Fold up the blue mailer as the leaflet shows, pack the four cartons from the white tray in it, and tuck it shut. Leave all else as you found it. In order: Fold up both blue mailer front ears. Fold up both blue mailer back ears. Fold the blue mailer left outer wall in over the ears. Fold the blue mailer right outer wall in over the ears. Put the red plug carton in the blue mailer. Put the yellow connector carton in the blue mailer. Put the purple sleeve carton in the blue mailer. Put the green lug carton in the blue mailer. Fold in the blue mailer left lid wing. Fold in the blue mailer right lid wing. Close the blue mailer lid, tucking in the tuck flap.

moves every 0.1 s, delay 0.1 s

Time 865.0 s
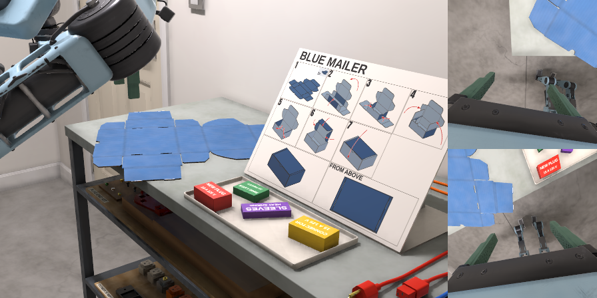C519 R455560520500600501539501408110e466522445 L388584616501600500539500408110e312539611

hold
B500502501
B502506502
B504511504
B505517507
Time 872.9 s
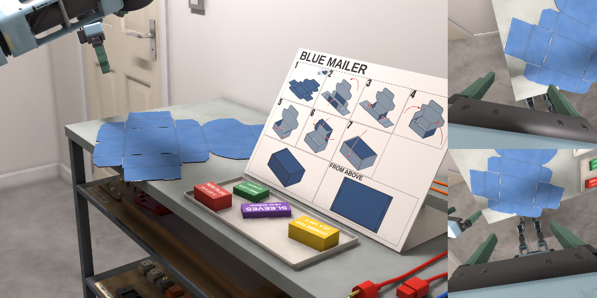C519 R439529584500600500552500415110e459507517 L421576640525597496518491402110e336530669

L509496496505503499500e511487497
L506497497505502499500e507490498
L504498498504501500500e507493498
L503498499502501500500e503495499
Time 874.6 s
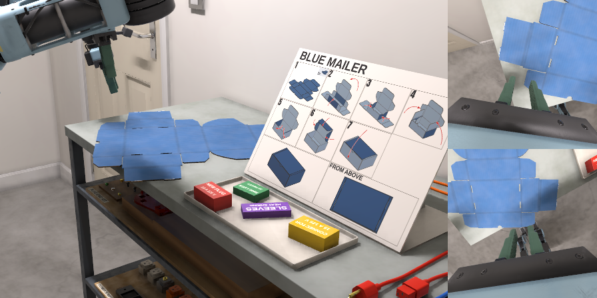C519 R439568562515599504531500405008e469514493 L425592638526597503514500401016e342532669

R499549471502508495500 L499513500
R500549472502508495500 L500507501
R500547473501508495500
R499532481501506496500 L500500500
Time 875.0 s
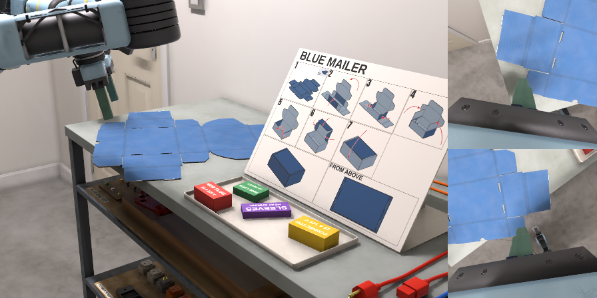C519 R439589550523597504519500402000e472526487 L425597638525597504514500401000e342534669

R499516490
R500506497e500500499
hold
hold
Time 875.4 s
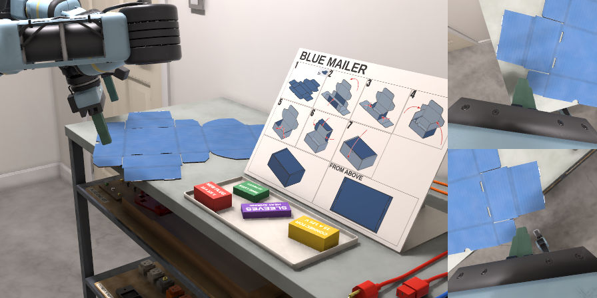C519 R438596546526596504515500401000e472527486 L425597638526597504514500401000e342534669

hold
R500515500500501500500 L500514501
R501530501 L500527502
R501536501 L501533502
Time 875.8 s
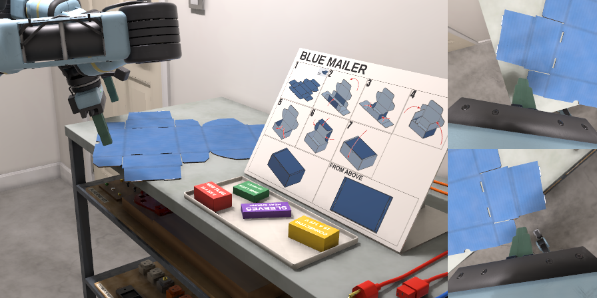C519 R438601546526597504514500401000e472532487 L425601638525597503514500401000e342537668

R501532501 L501530502
R501523501 L500522501
R500511501 L500511500
R499504504 L501503496
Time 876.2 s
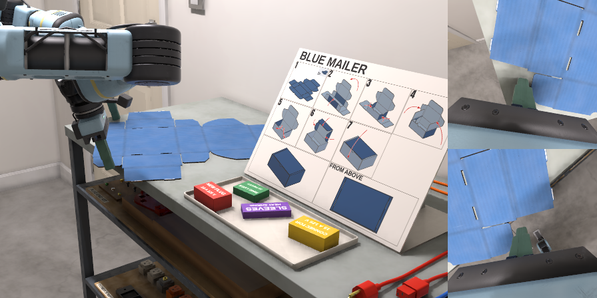C519 R439612547526596504514500401000e472538488 L426611639525597504514500401000e343541668

R499502507 L501503493e505498499
R500500509 L501503490
R500499508 L501503488
L501503490
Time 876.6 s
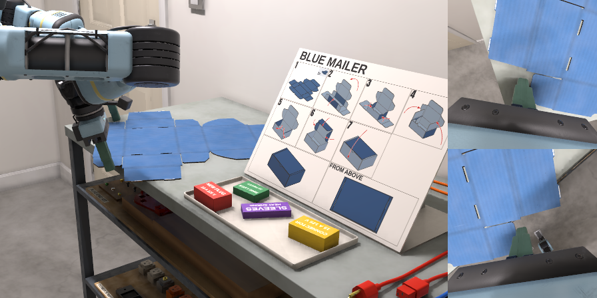C519 R438613550526597504514500401000e472539491 L426611638526597504515500401000e344540668

R500500501
L501503495499501500500
hold
hold
R500496502 L501499496
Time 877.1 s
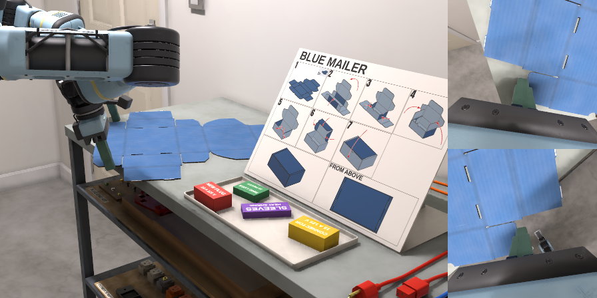C519 R438613550526596503514499401000e472539492 L426611637525597505514501401000e345540668

R500492503 L501494496
R500488505 L501489496
R499486505 L500486495
R499484507 L501484492
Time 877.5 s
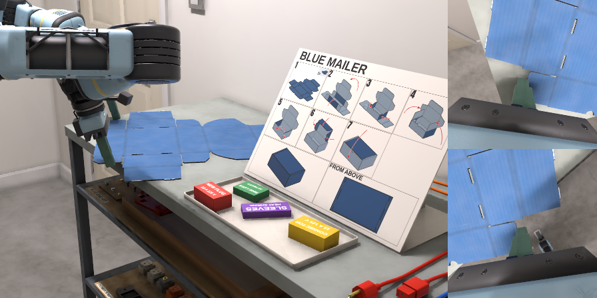C519 R439610550526597503514499401000e472536492 L426608636525597505514501401000e345539668

R499485509e499488505 L501484491
R499490507 L501489492
hold
R500500502
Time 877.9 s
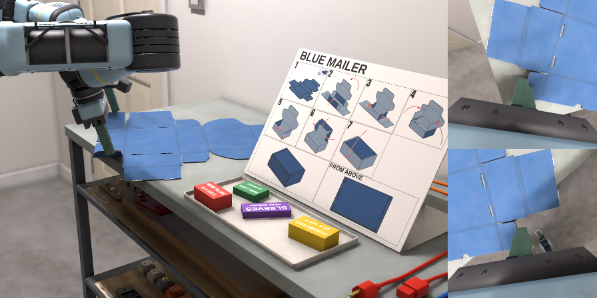C519 R438604553526596503514499401000e472533493 L426603634526597505514501401000e345537668

hold
R500499503 L501499496
R499493509 L502493490
R498486516 L503487483
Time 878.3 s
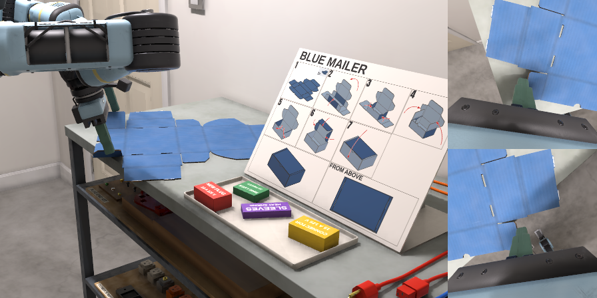C519 R438604553526596503514499401000e471532494 L426602634525597505514501401000e346536668

R497486523503500500500 L503486477497500500500
R497491526505500501500 L504490473495500499500
R497496528507500501500 L504496471493500499500
R497500528509500501500 L504500471491500499500e508502498
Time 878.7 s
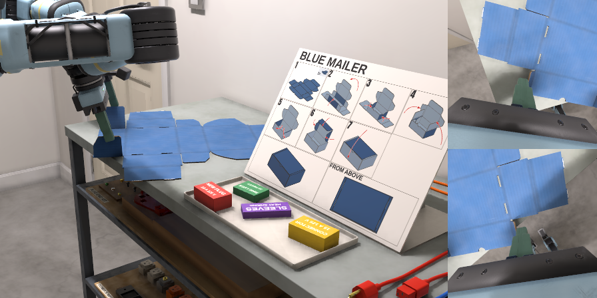C519 R437599563525596507514504401000e470531500 L428597624526597500514496401000e350536666

R496506527510500501500 L504506473490500499500
R496512525510499501500 L503511475490500499500
R497516522508499501500 L503516479492500498500
R498520517507500501500 L502520483493500499500
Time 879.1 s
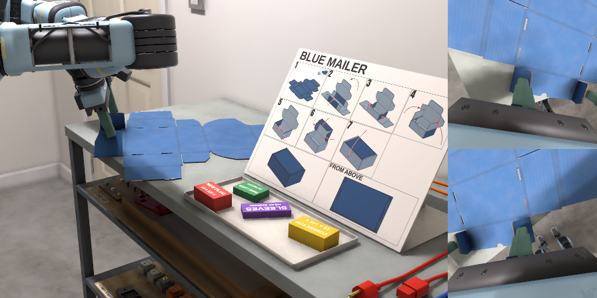C519 R435602574524595520514517403000e469536504 L429601613528595487514483403000e353540665

R498520511506500501500e498513502 L501520488495500499500
R499518506 L501518493497500499500
R499513504 L500513496
R500509501 L500509498
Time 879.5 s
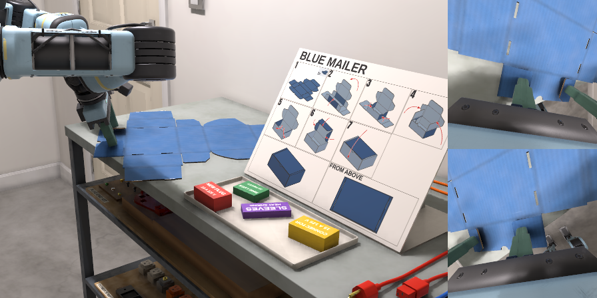C519 R435610578523594527514524404000e468541505 L430608608529594481514476404000e353544665

R500506501 L500504500
hold
R500506501500500501500 L500504500499501501500
hold
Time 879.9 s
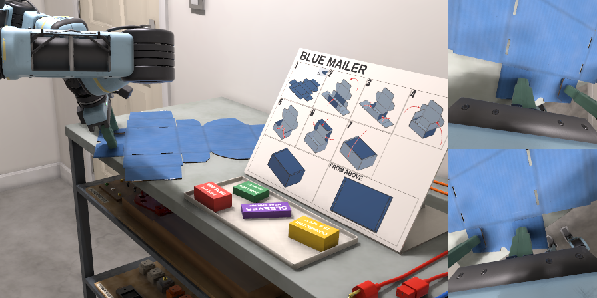C519 R435610578523594527514524404000e468541505 L430609608529594481514476404000e353545664

hold
R500503500 L500501501
R501490495498500500500 L499487506502500501500
R502475490495500499500 L499472511505500501500
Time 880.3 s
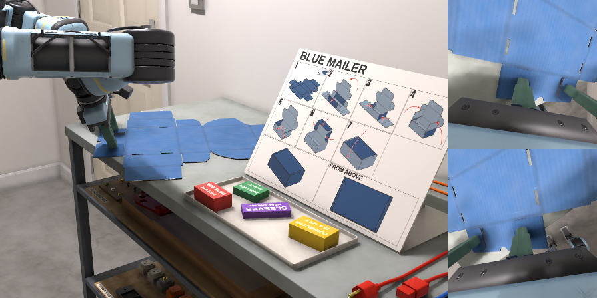C519 R435610578523594527514524404000e469540504 L430609608528594480513476404000e353544665

R502468488490500498500 L499467513510500501500e503475501
R501473487487500498500 L498473512514500502500e509475498
R502478484486500498500 L499478515514500502500e507479498
R503481483488500499500 L499482518511500501500
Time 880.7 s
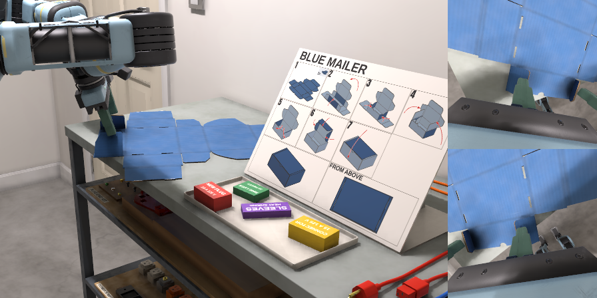C519 R435598573525596513514509401000e468530507 L429596614527596496513492401000e355534665

R502489485493500500500 L498490516506500501500
R501496489 L498496511
R501499494
L500500502
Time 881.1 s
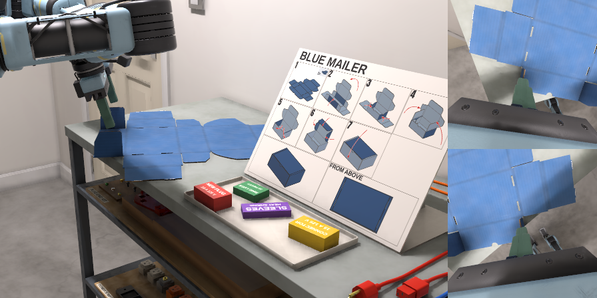C519 R436594567526597504514501401000e469528505 L428592620526597503514499401000e353532665

hold
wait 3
L500501499
hold
hold
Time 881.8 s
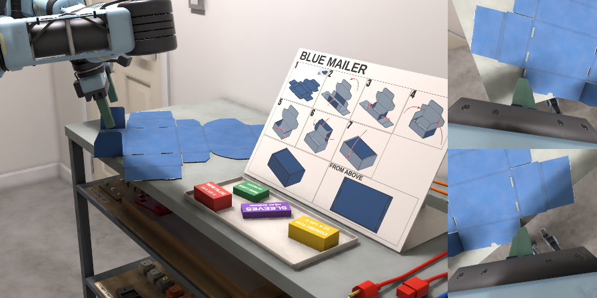C519 R436594567526597504514500401000e469528504 L428592620526597503514499401000e353532665

hold
R523503494 L521503511501500500500
R546506488 L542506523
R556508484500501500500 L551508528e526504488
R556508484 L551508528e528503486
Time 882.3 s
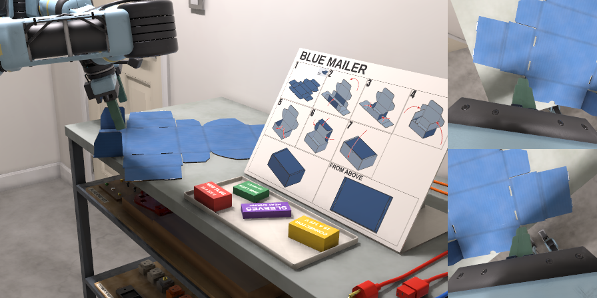C519 R449595564526597504514500401000e472529493 L440594626525597504514500401000e361533662

R554506485 L549507529e530506483
R553507486 L548507529e532508480
R551506487 L547506527e531508478
R548507486 L545508525e533509474
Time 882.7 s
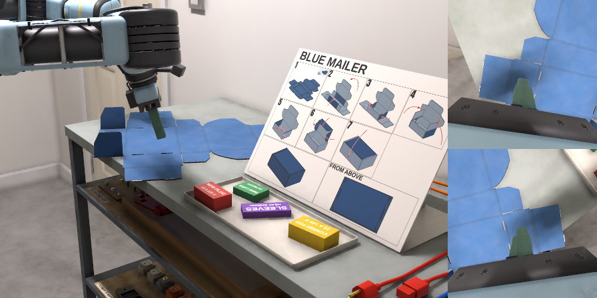C519 R472598557526597504514500401000e473530480 L461596638525597503513500401000e374536654

R537504489 L534505519
R522502494 L520502511
R508501498 L508502506
hold
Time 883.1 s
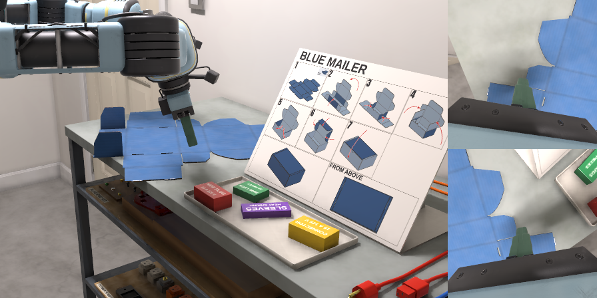C519 R486600553526597504514500401000e473531476 L473599645525597503513500401000e383539646

hold
hold
hold
hold
hold
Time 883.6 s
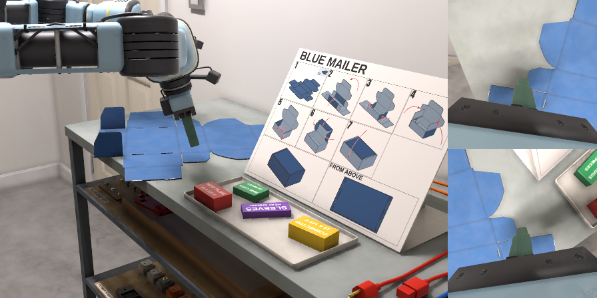C519 R486600553526596504514500401000e473531476 L473599645526597503513500401000e382539646

L500499501
hold
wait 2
R501511501 L501512500
R501522501 L501523500
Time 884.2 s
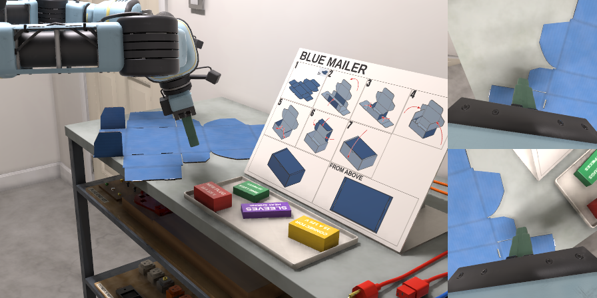C519 R486600554526596504514500401000e473532476 L474598646526597503514500401000e383539646

R501528501 L501529500
R501525502e500509506 L501526500
R500519501 L500519500
R501510501 L500510500
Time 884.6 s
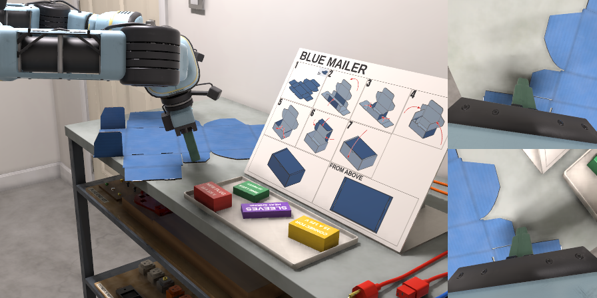C519 R486611554526596504514500401000e473536478 L474610645526597503514500401000e384545644

R500504503 L500504496
R499503507 L501504492
R499503510 L502504489
R499503512 L502504488
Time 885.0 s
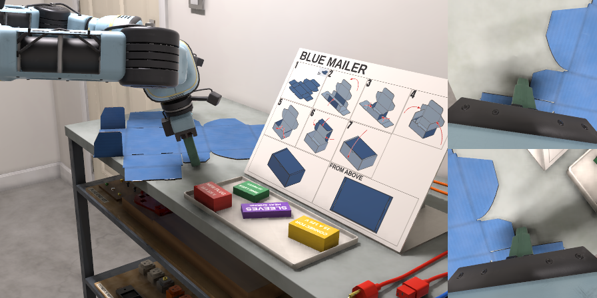C519 R486612555526596503513500401000e473537480 L474611645526596504514501401000e384546644

R499503509 L502504491
hold
hold
R500498504 L502499496
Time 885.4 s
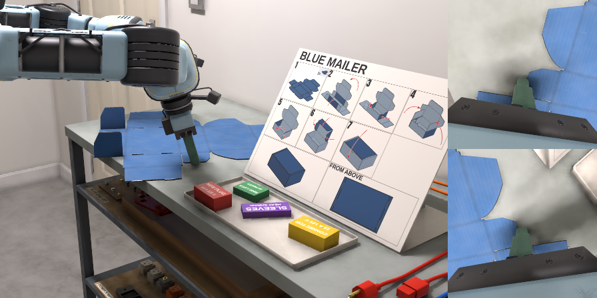C519 R486612556526596502513499401000e473537482 L474611643526597505514501401000e384546644

R500493503 L502494496
R500487504 L502488496
R499484505 L501485494
R498483507 L501484492e501489501
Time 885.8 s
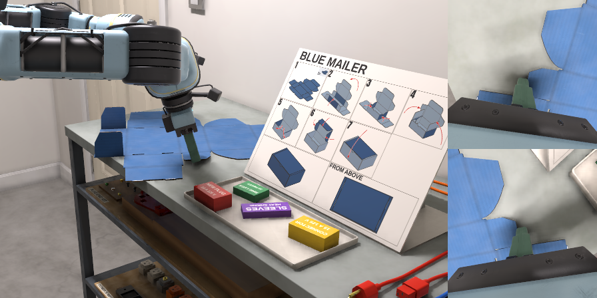C519 R486609557526596503513499401000e473535481 L474608643525597504514501401000e384544644

R498484509 L501484491
R499490507 L501490492
hold
hold
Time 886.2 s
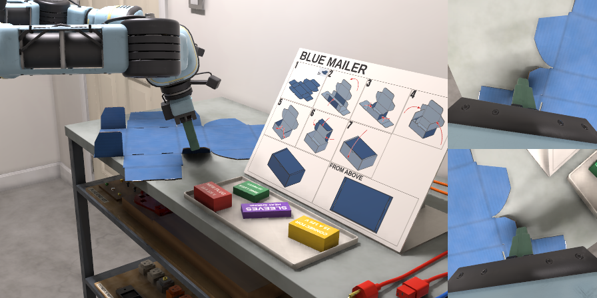C519 R486604559526596503513500401000e473533482 L475603641526597504514501401000e384541645

hold
R499492509 L502493490
R498485517 L503486482
R497484524503500500500 L504485475497501500500
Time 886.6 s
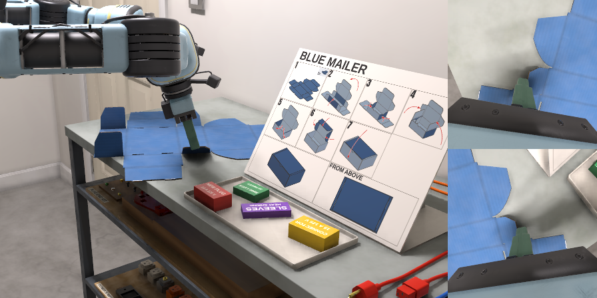C519 R486601561526596503513500401000e473532485 L475600639526597504514501401000e385539644

R496490527505500501500 L504491473495501500500
R496496528507500501500 L504497472493500499500
R497500529508500501500 L504500471491500499500
R497506527509500501500 L504506472490500499500
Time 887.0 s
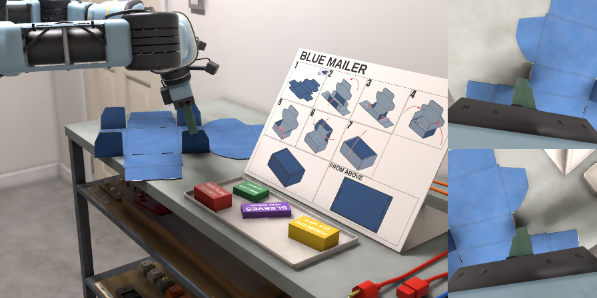C519 R484598572525596510513507401000e472532491 L476597628526596497513493401000e386539643

R497512525510500501500 L504511474491500499500e502509496
R497517521509500501500 L502517479492500499500e501510497
R497520517507500501500 L502520483493500499500
R498520512505500501500 L501520489494500499500
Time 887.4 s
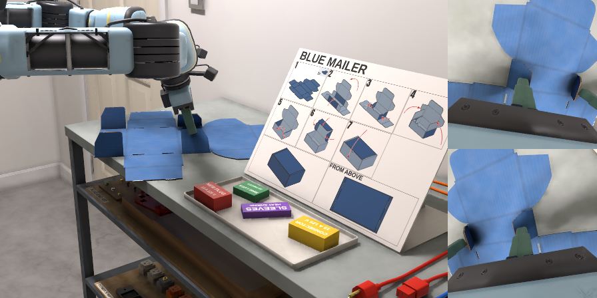C519 R483603582524594523513520403000e471538494 L478602617528595484513480403000e387544641

R499519507503499500500 L501519493
R500513503502500500500 L500514497499500500500
R500508501501500500500 L500508498
hold
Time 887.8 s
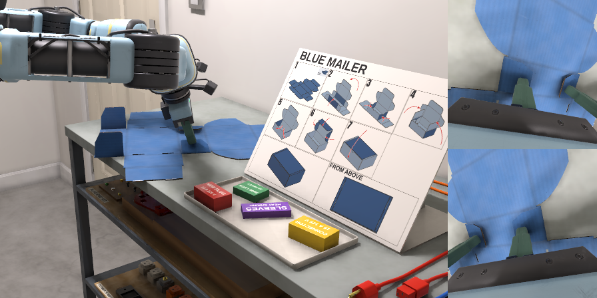C519 R483610585523594527513525404000e471542495 L478609615528594480513476404000e387548640

R500503500
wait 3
R500500499 L500501501
R501486494497500501500e501487499 L499487506502500501500
R502471489493500501500 L499471511506500502500
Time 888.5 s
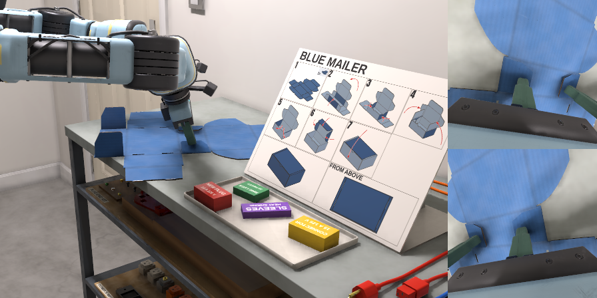C519 R483608584523594525513523404000e471540495 L478607615528594481513477404000e387547640

R503466488489500502500 L500466513510500505500
R502475487486499505500 L500475512512501509500
R504480485486499506500 L500480515512501510500
R504483483488499506530 L500483518510501508530
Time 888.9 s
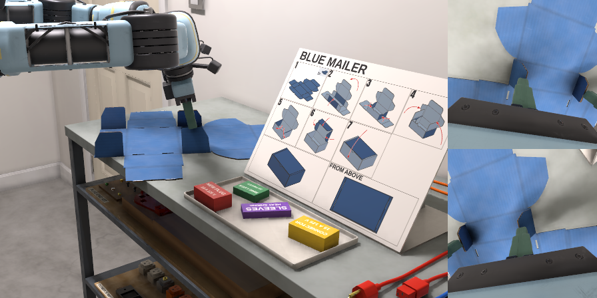C519 R484597579518598511513508401000e471533497 L478596620519598495513492401000e390539637

R502489486 L499489515506500504500
R501496490498500501500 L498496511
R501499494
hold
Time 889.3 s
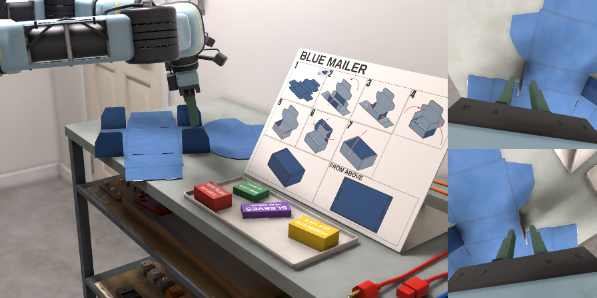C519 R485593573514599503514501401030e471530496 L477592626514599502514500401030e393535634

hold
L500500500
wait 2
R497496500499500501500 L502511500
R493492501499500503500 L504522499
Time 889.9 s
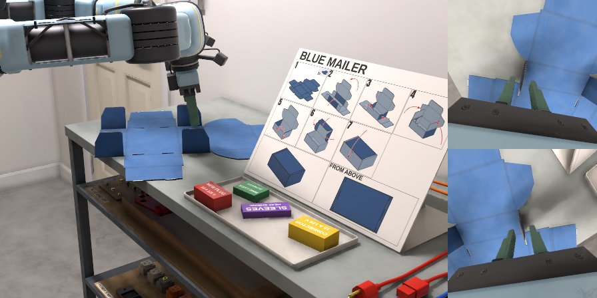C519 R485593573514599502513500401030e471529496 L477592626514599502513500401030e393536634

R492490501500500504500 L504527498
R493491500500500503500 L504524499e505509492
R496494500500500502500 L503516499
L502508499500500500470
